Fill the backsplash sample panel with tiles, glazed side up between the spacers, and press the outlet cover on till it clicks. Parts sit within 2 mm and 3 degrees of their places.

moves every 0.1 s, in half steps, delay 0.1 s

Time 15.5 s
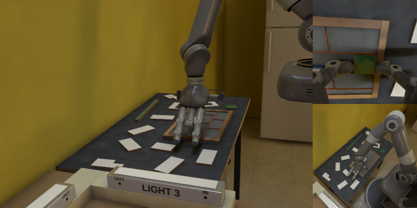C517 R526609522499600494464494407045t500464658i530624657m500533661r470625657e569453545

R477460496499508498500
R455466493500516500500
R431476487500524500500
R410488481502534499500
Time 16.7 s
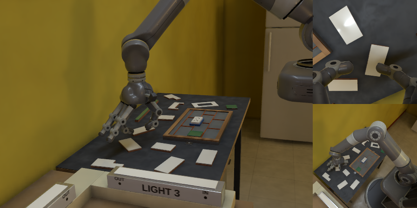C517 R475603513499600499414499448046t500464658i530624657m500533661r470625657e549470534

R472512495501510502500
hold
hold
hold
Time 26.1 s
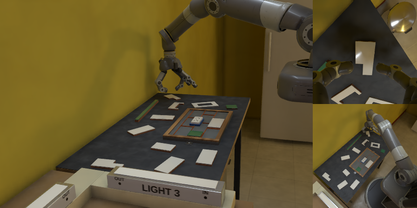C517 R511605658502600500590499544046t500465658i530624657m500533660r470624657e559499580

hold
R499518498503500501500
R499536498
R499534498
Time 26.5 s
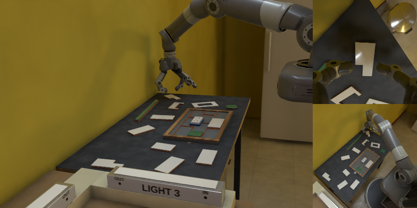C517 R511607658501600501590499544046t500465658i530624657m500533660r470624657e559500580

R500522500
R500512500
R500508500
hold
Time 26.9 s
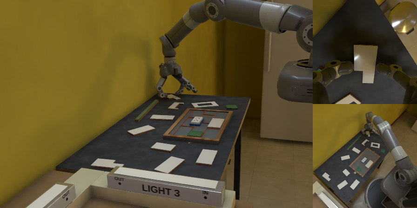C517 R511612658501600501590499544046t500465658i530624657m500533660r470624657e558503581

hold
Rt500502500m500495500
Rt500503500
Rm500495500
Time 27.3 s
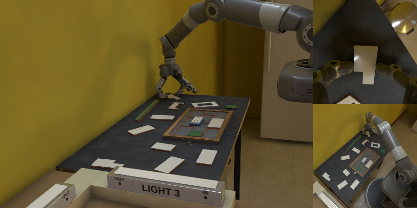C517 R511613658501600501590499544043t500465658i530624657m500531660r470624657e558503581

Rt500506500m500499500
Rt500501499m500499499
Rt500502499i500497503m500496498r500497503
Ri500495504r500495505
R500492500i500494505r500493506
R500484500i500493506r500493506
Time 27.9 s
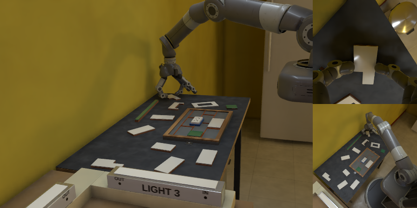C517 R511613658501600501590499544039t500467658i530622659m500530660r470623659e558503581

R500486500i500494504r500496503
Ri500493505r500497502
hold
Ri500497503r500497502
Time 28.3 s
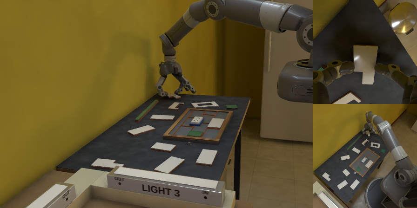C517 R511611658501600501590499544039t500467658i530614665m500530660r470616664e559502580

R502496499r500496503
R504478491500502500500
R508462477500504500500
R514454456500510500500i500501499
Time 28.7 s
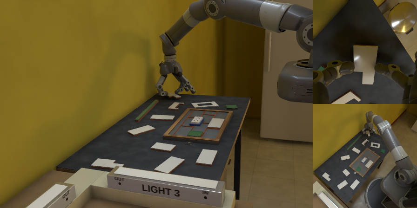C517 R512609657501600501590499544039t500467658i530611668m500530660r470612667e559500580

R523460433500518500500
R529476411500522500500
R534492395499526498500i500499500e505418438
R537498389499528498500e506426435
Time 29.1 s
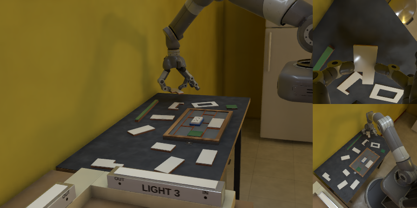C517 R516601643500600502595499533039t500467658i530612667m500530660r470611668e559481569

R537500389497528499500
R537500389497528499500
R537500389499528498500
R537500389499528498500
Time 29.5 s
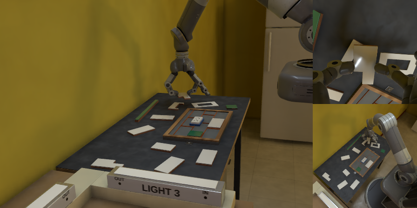C517 R524601619500600501599500511039t500467658i530610667m500530660r470611668e561466554

R537500389498528496500
R538500390498528496500
R538500390499528498500
R537504389497528499500
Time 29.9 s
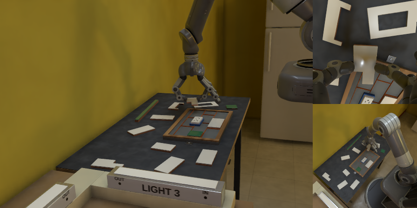C517 R533601594501600501599499489039t500467658i530611667m500530660r470611668e563456539

R534510392497526499500
R530516408499522498500
R524516427499518498500
R515512453499512498500
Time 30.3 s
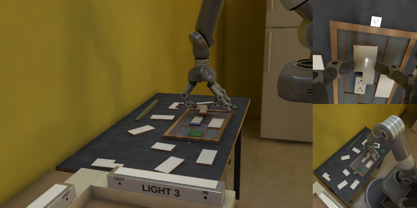C517 R540603571501600500595499470039t500467658i530611667m500530660r470611668e567450527

R509508475
R503506489498502501500
R501502497
hold
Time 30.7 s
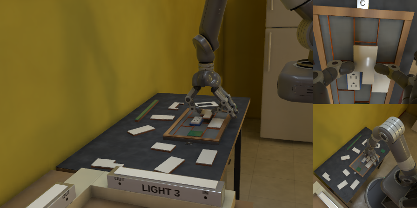C517 R543606564501600500593499464039t500467658i530611667m500530660r470611668e567449525

hold
R500508500
R499516503
R499516503
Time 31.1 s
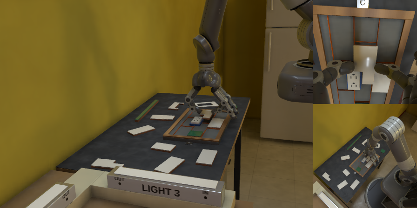C517 R543606564501600500593499464039t500467658i530611667m500530660r470611668e566450525

R500514500
R500510500
R500506500m500497499
Rt500501500m500499500
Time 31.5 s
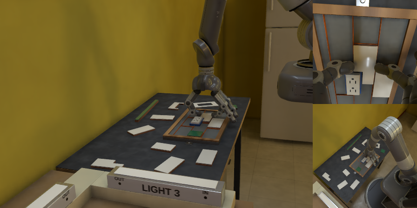C517 R542609565501600499593499464039t500467658i530611667m500530660r470611668e564452527

Rt500499500m500501500
R500500500t500497500m500502500
Rm500503500
Ri500506496m500503500r500506496
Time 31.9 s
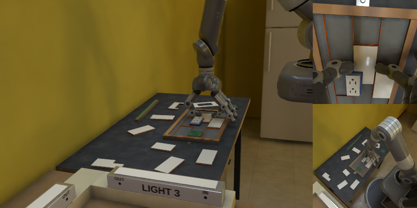C517 R542610565501600500593499464042t500466658i530611667m500531660r470611668e564452527

Ri500510493r500509493
Ri500510492r500510492
Ri500508494
Ri500505496
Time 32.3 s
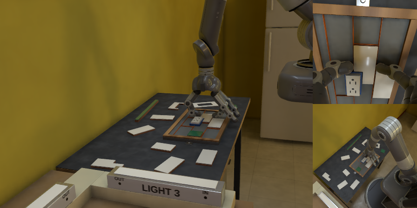C517 R542610565501600499593499464046t500464658i530620661m500533660r470618663e564452527

Rt500500499i500503497r500505496
Ri500501499r500505496
Rr500505496
hold
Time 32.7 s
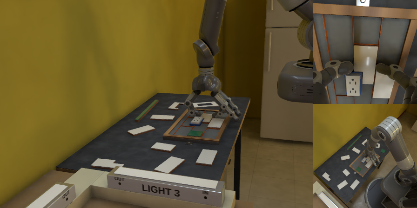C517 R542610565501600499593499464045t500464658i530624657m500533660r470623659e564452527

R500492500
R501482502
R496468509
R488460520499500498500t500502501m500495500e517484489
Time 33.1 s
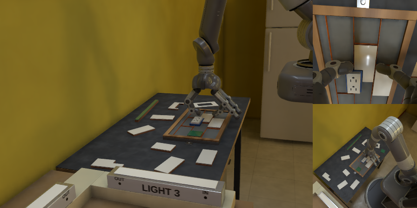C517 R542607565501600500593499464045t500464657i530624657m500533660r470624657e565451526

R477466542t500509501e501498502
R465478565500500496500t500509500m500495499e484516516
R452490588499500494500t500506500m500495500e464534531
R444498601497500495500t500503500m500495500
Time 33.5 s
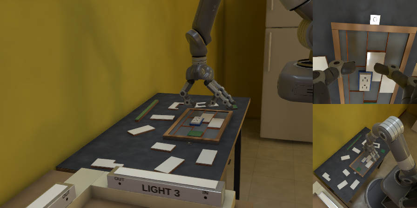C517 R536601576503600499593497464034t500471658i530624657m500528660r470625657e566450527

R441500608498502496500t500498499i500499501m500498499r500499501
R441502610498502496500t500500499i500494505m500497499r500496504
R441506610498500496500t500499500i500501500m500499500r500500499
R441512605500500496500t500501500i500498502m500497500r500499501
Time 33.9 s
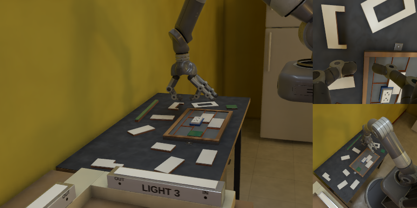C517 R524601600507600497593492464030t500472658i530622660m500524659r470623659e556463537

R449518590t500502500i500504497m500500501r500503497
R461520570500500500500i500499500m500498499r500502498
R477516545500500500500i500501498m500501500r500504496
R487512526i500502498
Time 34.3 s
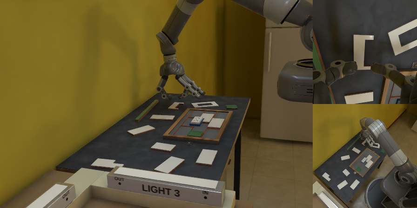C517 R514604618510599495592489464027t500473658i530622660m500523660r470621660e548479549

R493506508i500503497
Ri500503497
Ri500505496
R500500500i500505496
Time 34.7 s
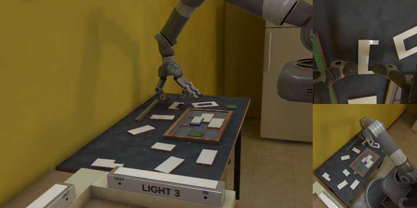C517 R513606620510599496592489463027t500473658i530619662m500524660r470621660e547482552

R498502501
R500518500i500503497
R501534502
R501532502
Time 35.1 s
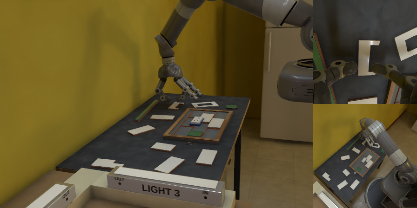C517 R512608620510599496592489464027t500473658i530624658m500524660r470621660e547483552

R500522500
R501512497
R500508500
R500504500
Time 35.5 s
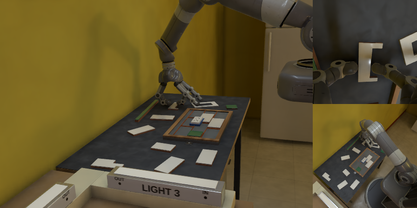C517 R512613620510599496592489463027t500473658i530624657m500524660r470621660e546486553

hold
hold
Rt500504500m500496500r500504497
Rt500505500
Rm500496500
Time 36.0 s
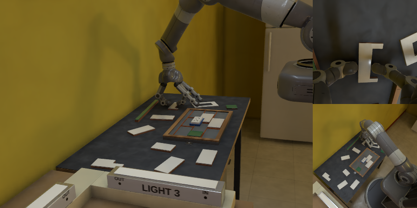C517 R512613620510599496592489463026t500474658i530624657m500523660r470622660e546486553

Rt500504500m500496500
Rt500499500m500499500
Rt500500499i500496503m500497499r500496503
R500500500i500493506m500497498r500493506
R500492500t500502499i500492506m500496499r500493506
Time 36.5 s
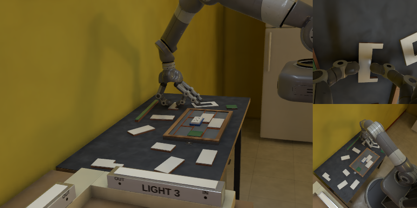C517 R512613620510599496592489463020t500477658i530623658m500520660r470624658e546486553

R500484500i500493505m500497499r500493506
R500486500i500493505r500494505
Rr500496503
Ri500496503r500499501
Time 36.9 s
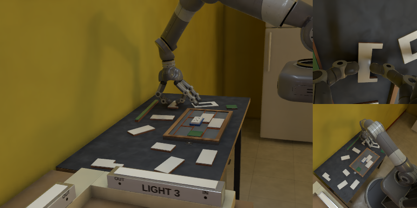C517 R512611620510599496592489463020t500477658i530614665m500520660r470615665e546485553

hold
R502496499
R501480490r500502498
R503462476
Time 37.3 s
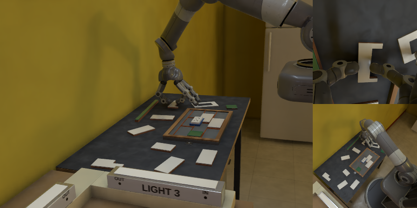C517 R513611620510599496592489463020t500477658i530611667m500520660r470615665e546485553

R505454451
R509460429
R512476405e516444441
R513492386
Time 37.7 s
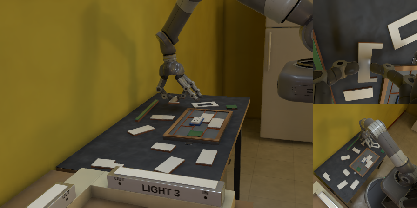C517 R514602610509600496593490463020t500477658i530611667m500520660r470612667e549475544

R513498379
R513500379
R514506380497498499500
R515510382
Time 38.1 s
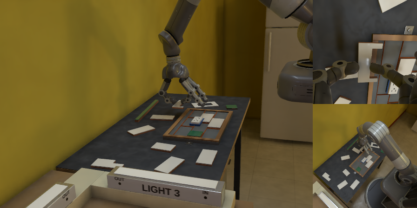C517 R517601584509600497593490463020t500477658i530611667m500520660r470612668e552464529

R513514399
R510516422
R505514451
R502510474
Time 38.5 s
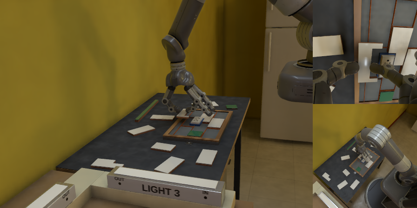C517 R519604562509599496593490464020t500477658i530611667m500520660r470612668e555460517

R502506487
hold
hold
hold
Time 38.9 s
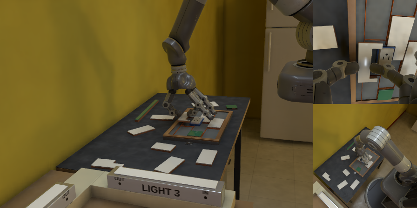C517 R520606558510599496593489464020t500477658i530611667m500520660r470612668e555460516

R501504502
R501510502
R500514500
R500512500
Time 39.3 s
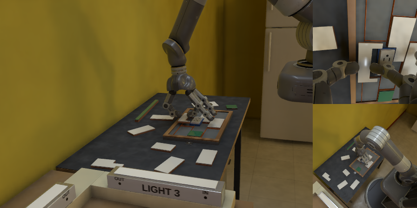C517 R520607558510599496593489464020t500477658i530611667m500520660r470612668e554460516

R500508500
Rt500501499r500504497
Rt500501500m500499500r500501499
R500500500t500499500m500501500r500501500
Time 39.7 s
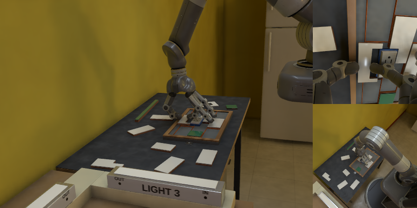C517 R520609558510599495593489464020t500477658i530611667m500520660r470612668e553462516

Rt500498500m500503500
Rt500495500i500502499m500505500r500503498
Ri500508495m500506500r500508494
Ri500510493r500510492
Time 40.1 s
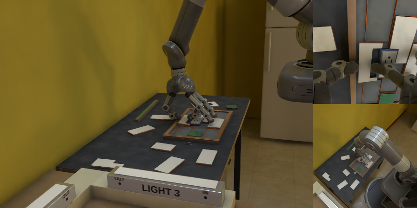C517 R520609558510599495593489464026t500474658i530612667m500523660r470613667e553462516

Ri500509493
Ri500506495r500505495
Ri500504496r500505496
R502500499499500498500t500499500m500501500
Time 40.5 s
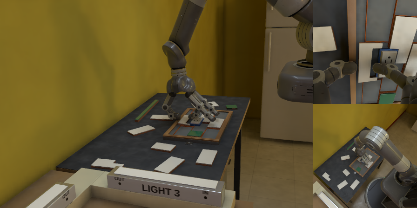C517 R520609558510599495593489464031t500472658i530623659m500526660r470619662e553462516

R505496497497500495500
R509494495497500490500r500505496
R510496497498500488500
R510498497497500490500
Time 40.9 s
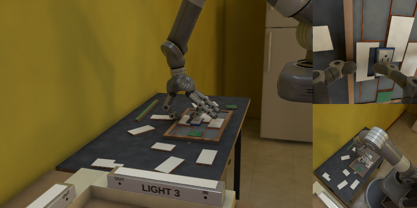C517 R521608558515599494592484465033t500471658i530624657m500527660r470623659e552462516

R510500497497500495500r500501499
R511500496
R511500496
R510500497
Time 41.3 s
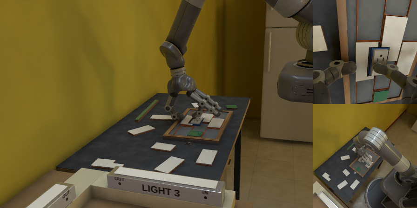C517 R524608557518598492592480465033t500471658i530624657m500527661r470625657e552463515

R508500498
R506500499
hold
hold
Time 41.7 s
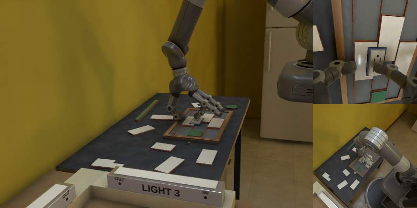C517 R525608556518598492592481465033t500471658i530624657m500527661r470625657e552462515

hold
R500490500
R500480500t500496500m500504499
R496468502500494500500t500494500m500506499
R492462507500484500500m500505500
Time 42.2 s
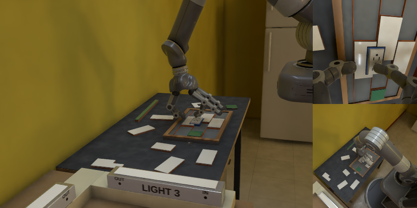C517 R525606556518598492592481465034t500471658i530624657m500528660r470625657e553461515

R483474514501470502500e515484507
R473490522503454505500
R465500528501438506500
R459500534499428507500
